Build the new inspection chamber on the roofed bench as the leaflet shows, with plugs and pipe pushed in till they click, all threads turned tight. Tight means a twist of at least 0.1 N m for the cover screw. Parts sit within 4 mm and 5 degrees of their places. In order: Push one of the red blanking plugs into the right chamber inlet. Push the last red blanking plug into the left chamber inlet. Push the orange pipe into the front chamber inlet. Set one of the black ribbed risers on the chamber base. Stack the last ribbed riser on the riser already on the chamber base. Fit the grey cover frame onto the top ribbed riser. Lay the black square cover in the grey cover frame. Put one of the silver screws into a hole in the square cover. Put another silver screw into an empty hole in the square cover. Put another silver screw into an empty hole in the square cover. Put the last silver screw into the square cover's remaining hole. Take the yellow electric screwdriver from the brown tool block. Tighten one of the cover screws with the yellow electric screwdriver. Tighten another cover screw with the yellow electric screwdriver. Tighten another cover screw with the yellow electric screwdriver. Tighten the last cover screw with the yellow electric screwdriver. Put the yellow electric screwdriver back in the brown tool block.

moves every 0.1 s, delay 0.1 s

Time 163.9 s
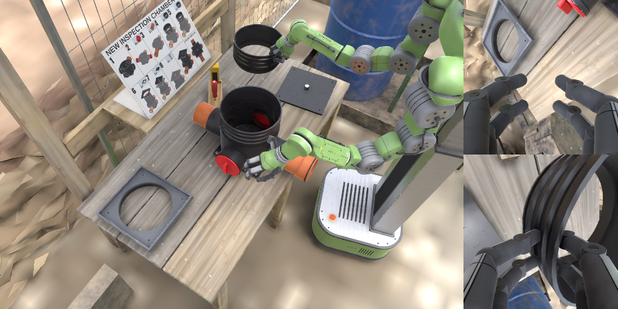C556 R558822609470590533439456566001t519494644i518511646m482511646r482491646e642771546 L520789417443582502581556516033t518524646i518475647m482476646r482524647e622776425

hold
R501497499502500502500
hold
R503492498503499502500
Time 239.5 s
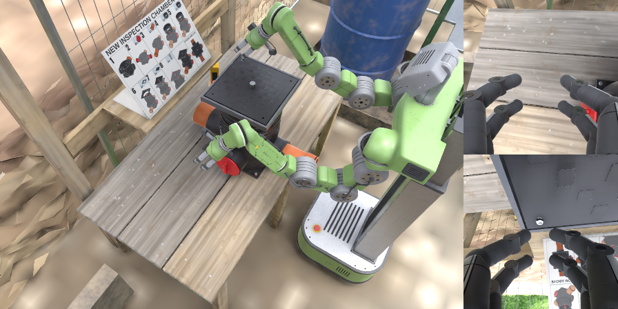C556 R513750537453583530441496419021t518481647i518518647m482518647r482481646e595754508 L475791437446582518545510589045t519530647i518469646m482469647r482531647e567790418

hold
R505494508500499500500
R509487518500497500500
R512480529500494500500
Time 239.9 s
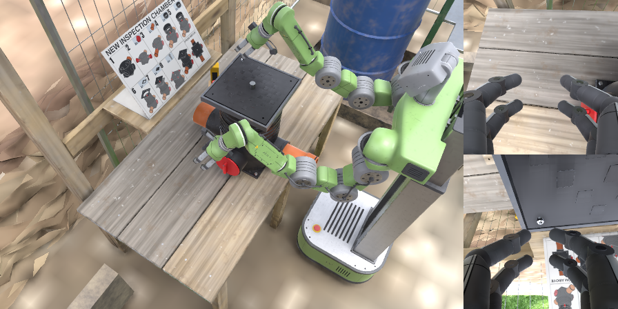C556 R514749537453583530441496419021t518481647i518518647m482518647r482481646e595753509 L475791437446582518545510589045t519530647i518469646m482469647r482531647e567790418

R515478537500492500500
R517481545501490501500
R518489548501488501500
R518505545501487500500e511509535
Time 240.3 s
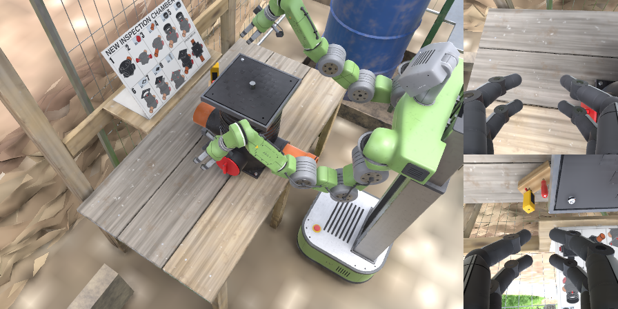C556 R519741552450583525450497413021t518481647i518518647m482518647r482481646e599746519 L475791437446582518545510589045t519530647i518469646m482469647r482531647e567790418

R516521538501486500500e507524534
R513539528501487500500
R510548520500488501500
R508554513500490500500
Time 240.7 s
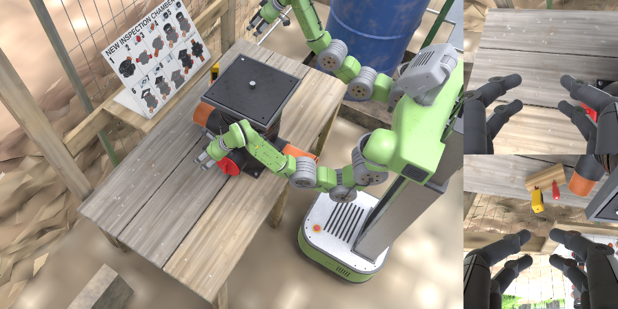C556 R524749568446582516468498405021t518481647i518518647m482518647r482481646e603755533 L475791437446582518545510589045t519530647i518469646m482469647r482531647e566791418

R507555509500491500500
R506555506501491500500
R505556507501491500500
R505556507500491500500
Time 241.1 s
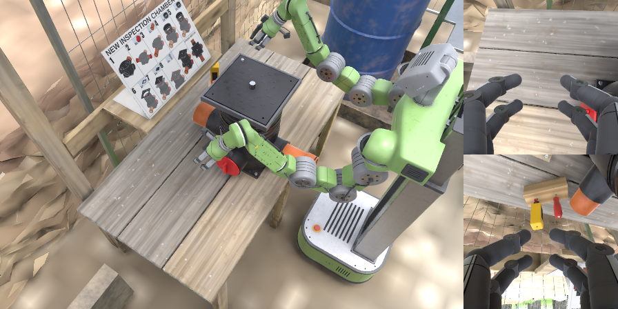C556 R527772572444582509482498402021t518481647i518518647m482518647r482481646e607776537 L475791437446582518545510589045t519530647i518469646m482469647r482531647e566790418

R505556508500491500500
R506556507500491500500
R506555507500491500500
R505555507501491500500
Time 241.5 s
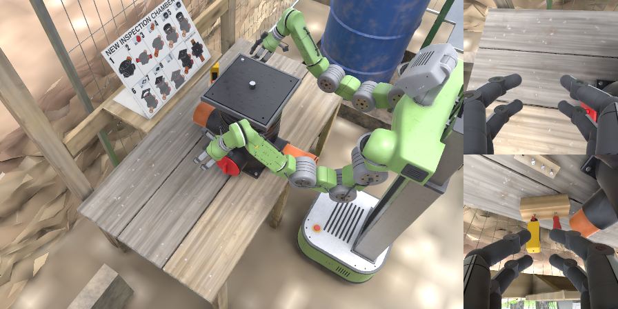C556 R528795575443582502495499400021t518481647i518518647m482518647r482481646e612794539 L475791437446582518545510589045t519530647i518469646m482469647r482531647e566790418

R505555507501491500500
R505555507500491500500
R505555507500491500500
R504554507501492500500
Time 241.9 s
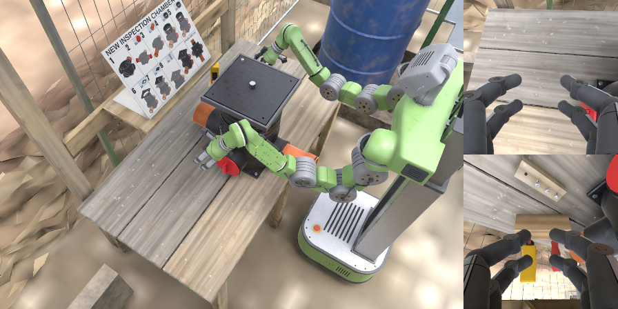C556 R530819578443582495508500400021t518481647i518518647m482518647r482481646e617807539 L475791437446582518545510589045t519530647i518469646m482469647r482531647e566790418

R502552506501493501500
R497545502500494501500
R492537500500496500500
R489526498
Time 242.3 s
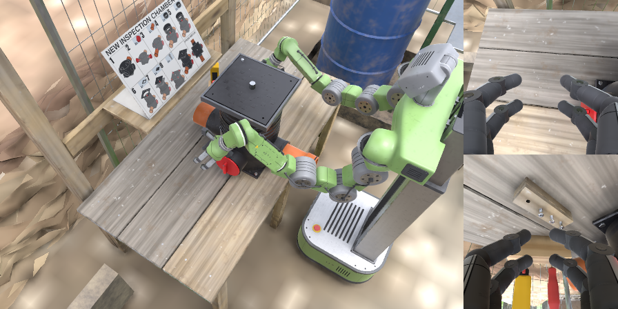C556 R530841580444582489519500402021t518481647i518518647m482518647r482481646e621814539 L475791437446582518545510589045t519530647i518469646m482469647r482531647e566790418

R491517497
R495508498
hold
hold
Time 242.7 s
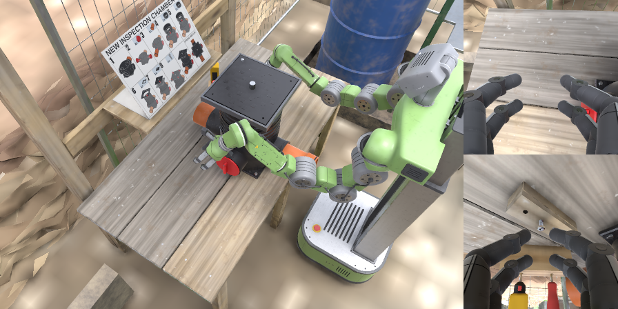C556 R526849579444582488521500402021t518481647i518518647m482518647r482481646e619815538 L475791437446582518545510589045t519530647i518469646m482469647r482531647e566790418

hold
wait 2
R500498499
hold
R500498499
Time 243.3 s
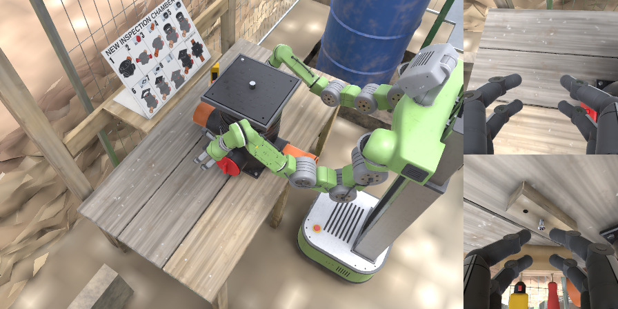C556 R526849579444582489520500402021t518481647i518518647m482518647r482481646e619814538 L475791437446582518545510589045t519530647i518469646m482469647r482531647e566790418

hold
hold
R496506498
R492512496
R491514495
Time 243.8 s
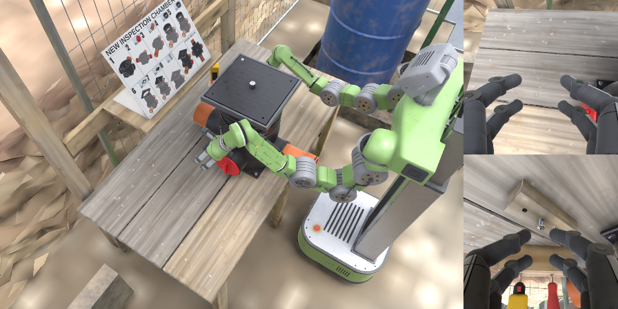C556 R524850579444582488520500402021t518481647i518518647m482518647r482481646e619814538 L475791437446582518545510589045t519530647i518469646m482469647r482531647e566790418

R492512496
R495506497
hold
R501499500
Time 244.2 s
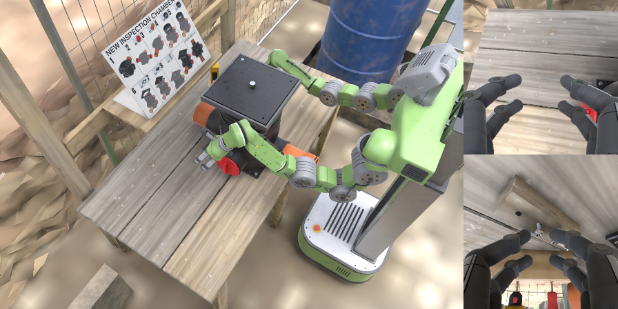C556 R521855577444582488520500402021t518481647i518518647m482518647r482481646e617813538 L475791437446582518545510589045t519530647i518469646m482469647r482531647e566790418

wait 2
R502500500
hold
R502500500
hold
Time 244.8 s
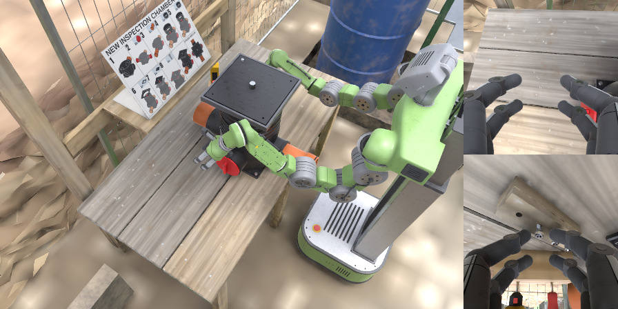C556 R522855577444582489520500402021t518481647i518518647m482518647r482481646e617814538 L475791437446582518545510589045t519530647i518469646m482469647r482531647e566790418

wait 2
Rt500503500i500497500m500497500r500502501
Rt500505500i500494500m500495500r500504501
Rt500505500m500495500r500505500
Rt500505500i500494500m500494500r500506500
Rt500501499i500497499m500498499r500503499
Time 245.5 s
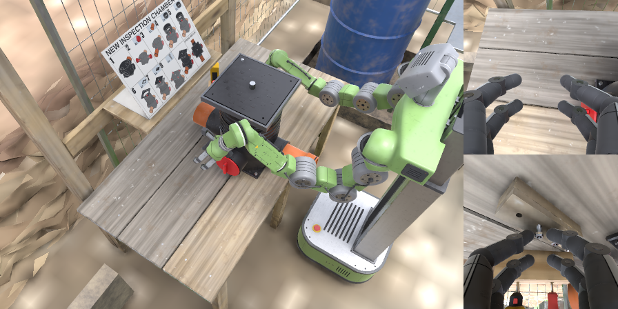C556 R522855577444582489520500402012t518486647i518514647m482515647r482484647e617814538 L475791437446582518545510589045t519530647i518469646m482469647r482531647e566790418

Rt500501499i500497499m500498499r500503499
Rt500502499m500498499r500502499
hold
hold
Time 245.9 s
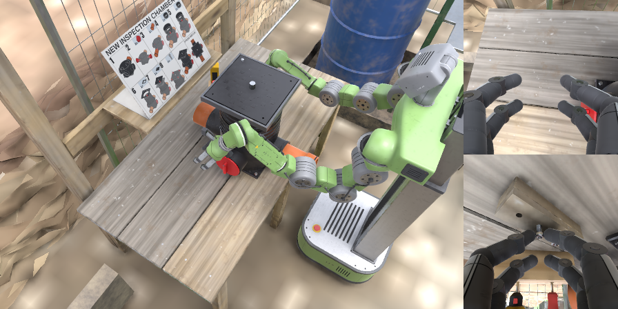C556 R522855577444582489520500402009t518487646i518512647m482511646r482488646e617814538 L475791437446582518545510589045t519530647i518469646m482469647r482531647e566790418

hold
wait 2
R501498500
R501494500
R502489500
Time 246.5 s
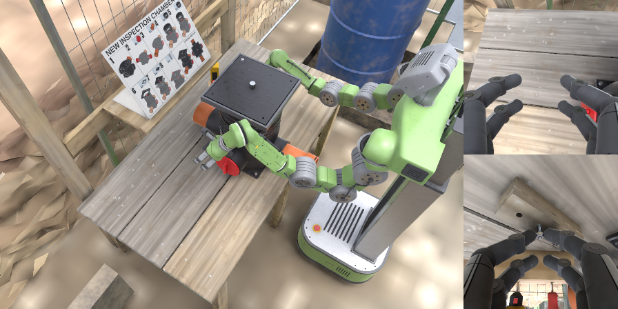C556 R522855578444582488520500402008t518487646i518512647m482510646r482489646e617814538 L475791437446582518545510589045t519530647i518469646m482469647r482531647e566790418

R502487499
R501488499
R501493499
hold
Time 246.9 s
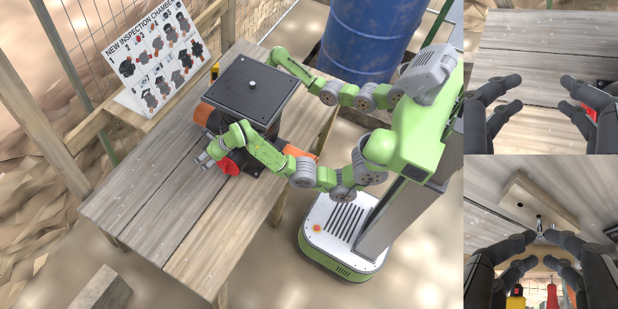C556 R522850577444582489520500402008t518487646i518512647m482510646r482489646e617813538 L475791437446582518545510589045t519530647i518469646m482469647r482531647e566790418

R501499500
hold
R501497500 L502501500
R501489499 L504509499
R501478499500501500500 L507520499
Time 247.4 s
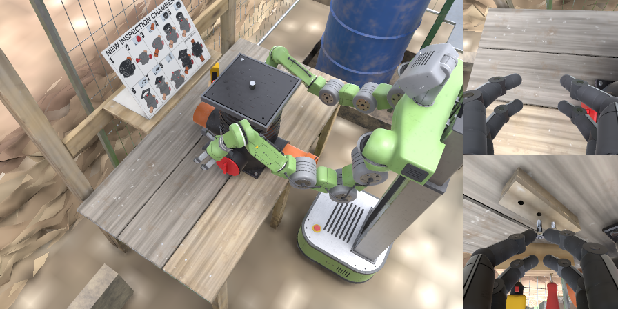C556 R522849577444582488520500402008t518487646i518512647m482510646r482489646e617812538 L475791437446582518545510589045t519530647i518469646m482469647r482531647e566791418

R501466498500502500500 L510532498
R501457498500502500500 L512541498
R501449498500502500500 L513543497
R501445498500503500500 L512540497
